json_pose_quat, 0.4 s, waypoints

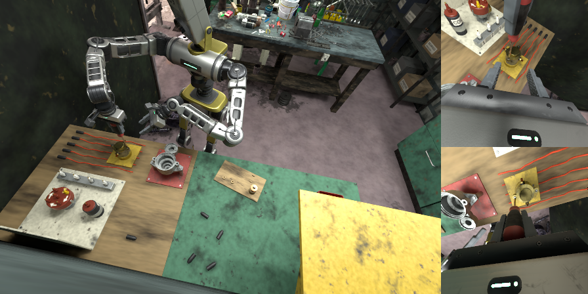R 522 -123 241, 0 0 -100, 23 -97 0, 29. L 443 -60 217, 53 -58 -61, -74 -67 0, 56. Base. Camera 835 490 996, -52 -19 -83, -47 88 9
{"right": {"position": [0.522, -0.123, 0.241], "rotation": [0.002, -0.993, -0.115, 0.001], "gripper": 0.029}, "left": {"position": [0.443, -0.060, 0.217], "rotation": [0.177, 0.821, -0.363, 0.403], "gripper": 0.056}, "base": [0.000, 0.000, 0.000]}

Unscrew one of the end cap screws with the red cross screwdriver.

{"right": {"position": [0.524, -0.122, 0.241], "rotation": [0.001, -0.947, 0.321, 0.000], "gripper": 0.019}, "left": {"position": [0.443, -0.059, 0.217], "rotation": [0.176, 0.821, -0.362, 0.405]}}
